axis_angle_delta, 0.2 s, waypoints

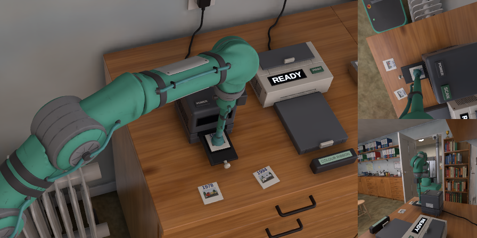R 728 228 47, 0 0 -100, 13 99 0, 0. Camera 351 -416 1171, 22 53 -82, 95 -32 5

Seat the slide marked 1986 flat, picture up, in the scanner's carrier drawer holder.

position: 0.0 0.0 -0.7; rotation: -0.96 0.24 -0.12 0.2
